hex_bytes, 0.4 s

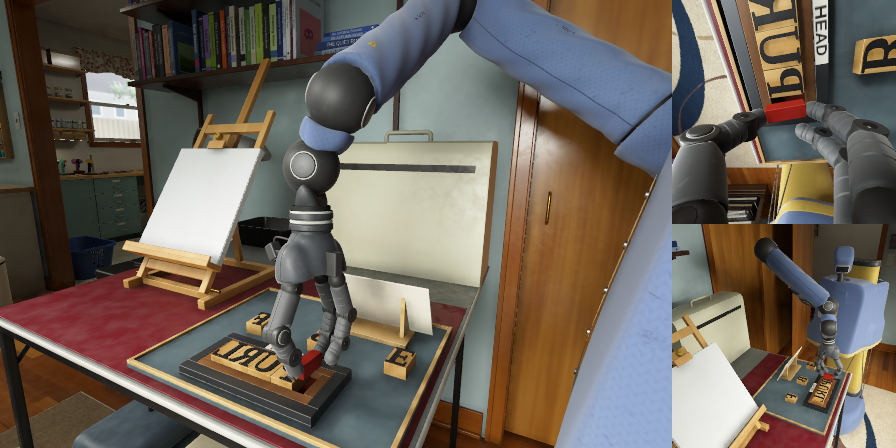R -34 283 467, 0 100 -10, 65 8 76, 40, tips 0 -32 176, 15 35 178, -15 26 176. Base. Camera 361, 0 20 98, 100 0 0

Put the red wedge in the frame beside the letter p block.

84E81A8A97EC7AF824D658007DA80C80082080280080F7FF800800800
